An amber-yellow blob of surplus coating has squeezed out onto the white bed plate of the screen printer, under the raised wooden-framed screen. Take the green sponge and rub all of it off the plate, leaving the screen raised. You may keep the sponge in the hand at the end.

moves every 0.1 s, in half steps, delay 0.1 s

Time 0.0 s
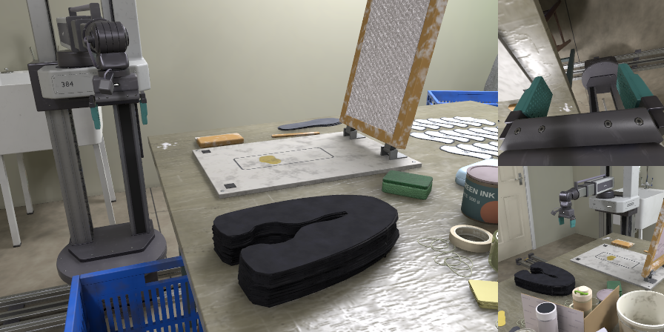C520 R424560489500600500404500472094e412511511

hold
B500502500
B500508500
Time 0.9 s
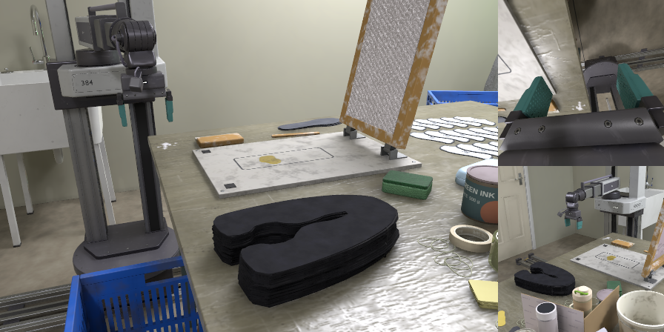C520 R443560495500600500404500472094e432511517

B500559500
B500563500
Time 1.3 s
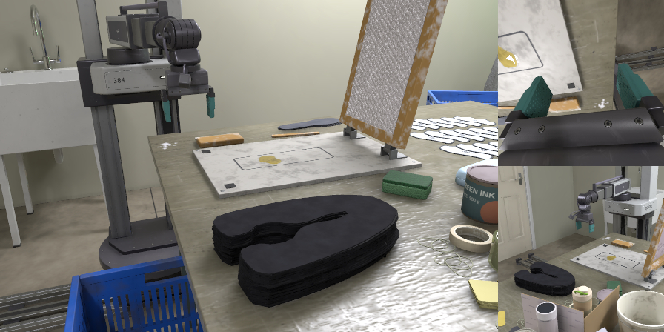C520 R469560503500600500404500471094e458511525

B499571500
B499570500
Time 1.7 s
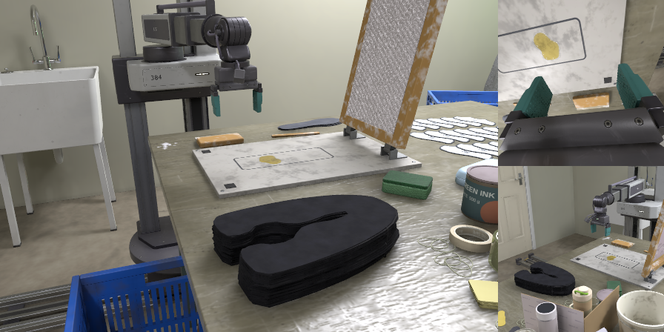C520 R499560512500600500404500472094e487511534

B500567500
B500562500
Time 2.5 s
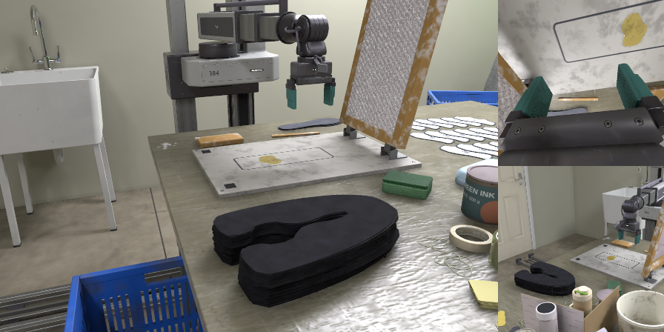C520 R542560525500600500404500472094e531511547

B500517500
B500508500
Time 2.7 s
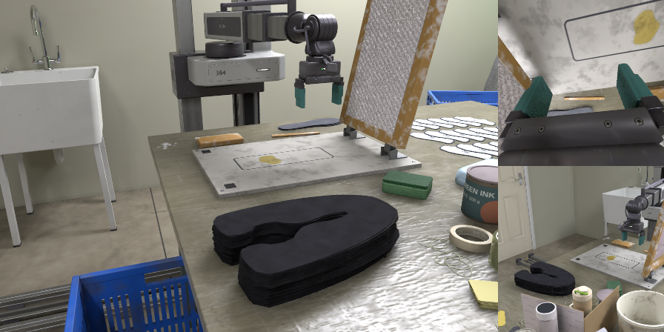C520 R546560526500600500404500472094e535511548

hold
hold
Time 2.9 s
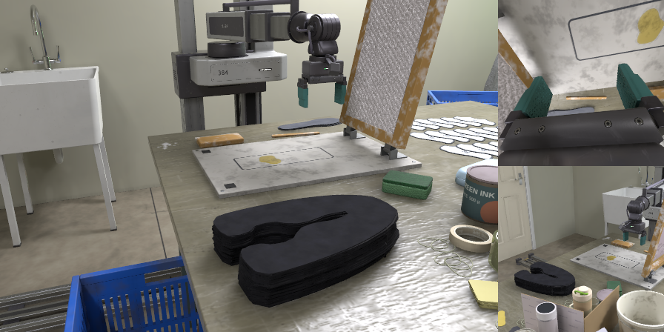C520 R547560526500600500404500471094e535511548

R511500477500494500500
R524500455500486500500
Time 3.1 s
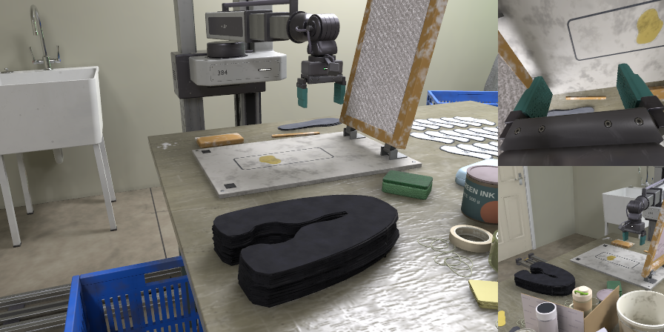C520 R547560525500600500405500470094e536511547

R535500432500480500500
R541500420500476500500
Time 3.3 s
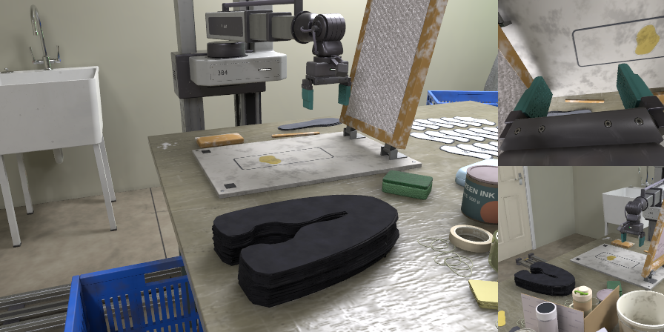C520 R551560518500600500407500463094e539511540

R544500416500474500500
R544500414500474500500
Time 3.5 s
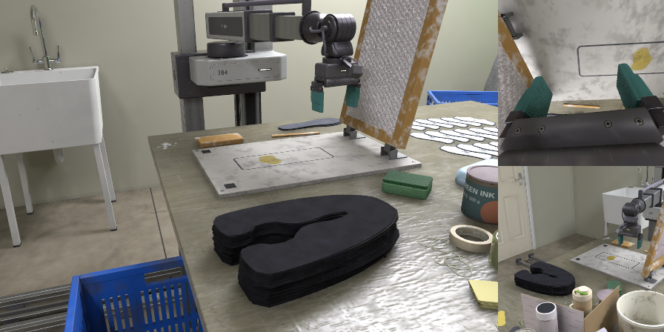C520 R556560509500600500411500454094e544511530

R546500414500474500500
R546500416498474500500
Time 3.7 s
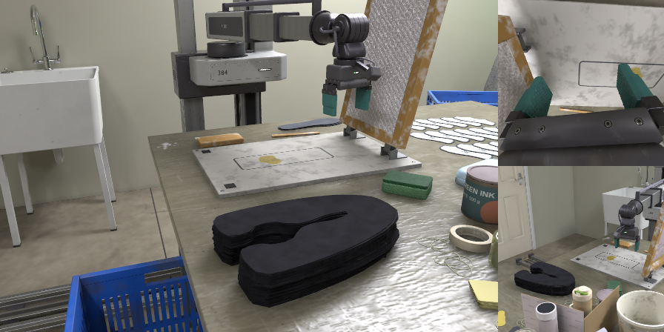C520 R561560499499600501416500445094e549511521

R548500418498474500500
R550500418500474500500
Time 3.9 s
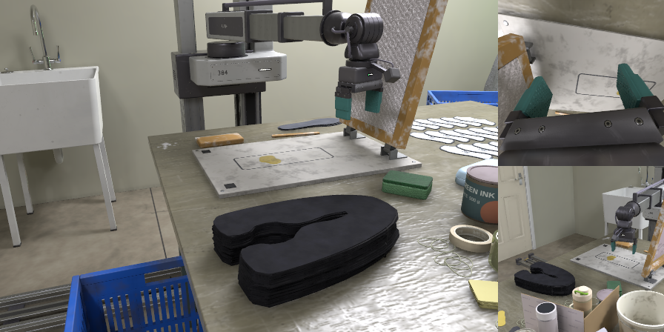C520 R566560490499600500422499437094e555511512

R553500420500474498500
R555500420500474498500
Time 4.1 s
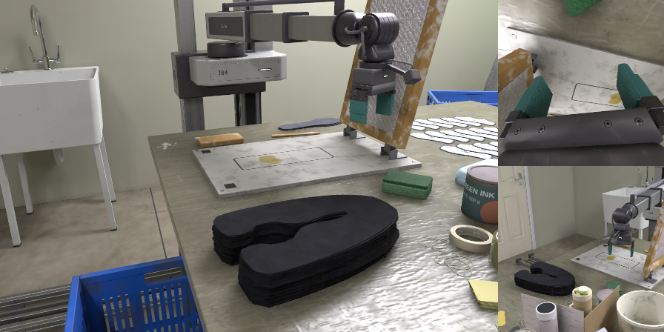C520 R572560481500600500429500430094e560511503

R555500422498474500500
R553500424498474500500
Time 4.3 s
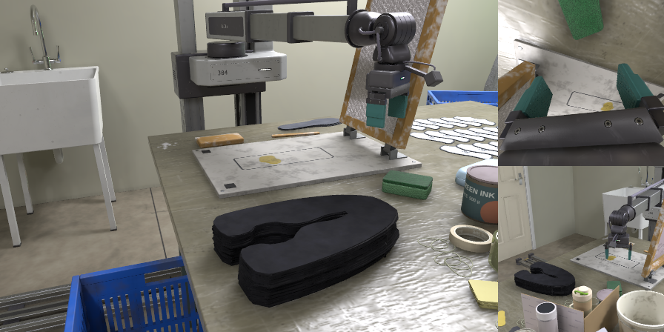C520 R578560473499600500436500423094e566511494

R543500438500480500500
R530500455500486500500
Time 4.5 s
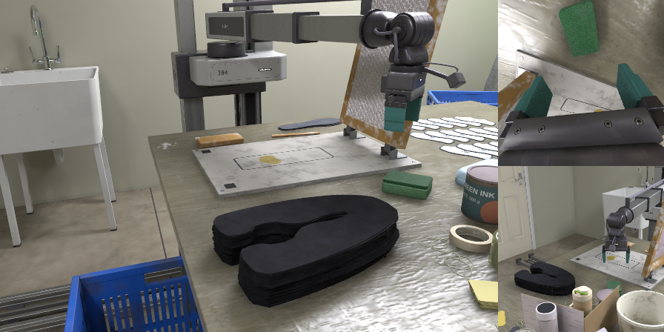C520 R583560466499600500442500418094e571511487

R515500477
R504500494498498498500
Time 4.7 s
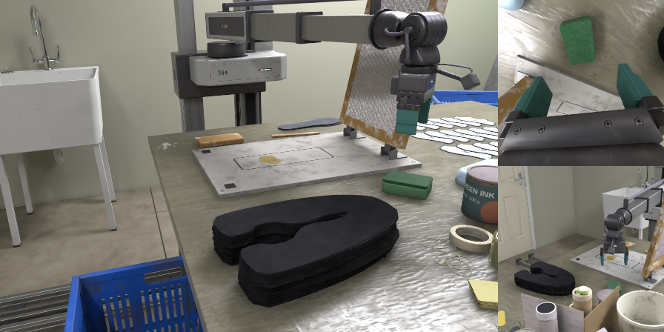C520 R585560463499600500445500416094e573511484

hold
R498500500500500500500
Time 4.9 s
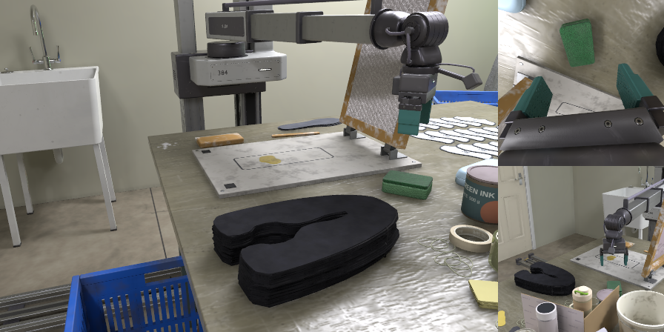C520 R584560463500600499445500416094e572511484

R500500500
hold
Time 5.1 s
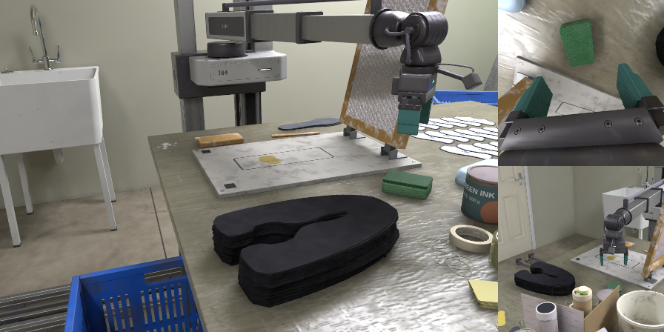C520 R584560463500600500445500416094e572511484

R500510502e500510502
R500526500e500526500
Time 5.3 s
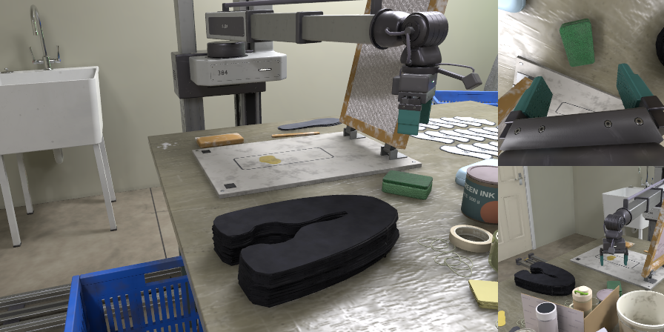C520 R584561463500600500445500416094e572512484

R500542500e500538500
R500552500e500544500
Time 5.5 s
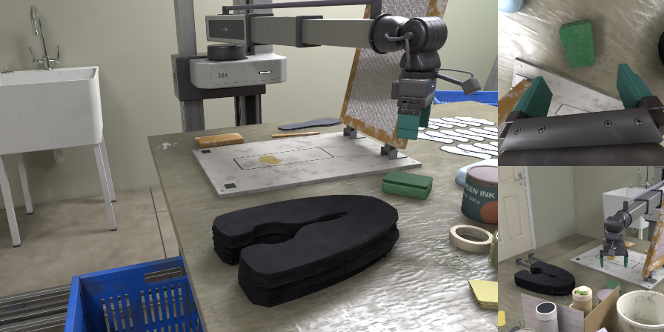C520 R584565463500600500445500416094e572516484

R500558500e500544500
R500556500e500544500
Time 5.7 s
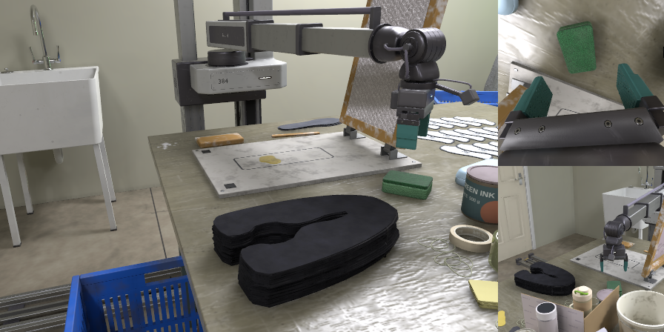C520 R584570463500600500445500416094e572521484

R500556500e500544500
R500548500e500544500
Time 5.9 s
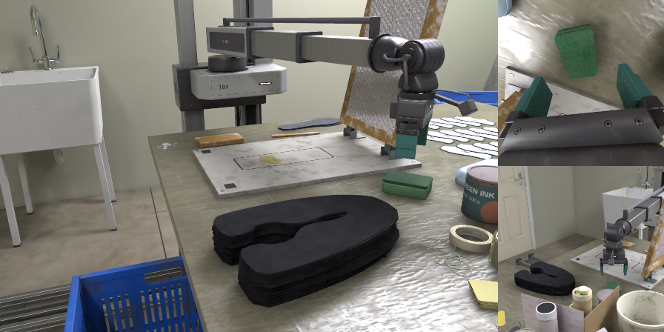C520 R584575463500600500445500416094e572526484

R500534500e500534500
hold
